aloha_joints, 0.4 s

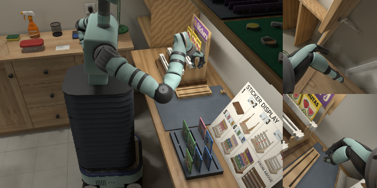R joints 63 49 -32 116 89 -114 85, 513 -137 1062, 5 2 -100, 97 24 5, 10, tips 12 28 105, 17 50 106, 4 51 106. L joints -45 51 -49 112 -57 -99 169, 66 376 729, 47 33 -82, -67 -47 -57, 81, tips 13 10 103, 18 -89 104, 3 -90 105. Torso joints 252. Base. Camera 170 -1352 1844, 3 79 -62, 100 -5 -1
[-0.787, 0.889, -0.848, 1.947, -0.990, -1.734, 2.946, 1.00, 0.013, 0.010, 0.103, 0.018, -0.089, 0.104, 0.003, -0.090, 0.105, 1.108, 0.859, -0.566, 2.029, 1.561, -1.990, 1.489, 0.12, 0.012, 0.028, 0.105, 0.017, 0.050, 0.106, 0.004, 0.051, 0.106, 0.252, 0.000, 0.000, 0.000]

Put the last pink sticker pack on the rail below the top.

[-0.786, 0.888, -0.848, 1.945, -0.989, -1.733, 2.945, 1.00, 0.013, 0.010, 0.103, 0.018, -0.089, 0.104, 0.003, -0.090, 0.105, 0.855, 0.978, -0.369, 1.948, 1.485, -1.744, 1.071, 0.12, 0.013, 0.028, 0.105, 0.017, 0.050, 0.106, 0.004, 0.051, 0.106, 0.253, 0.000, 0.000, 0.000]
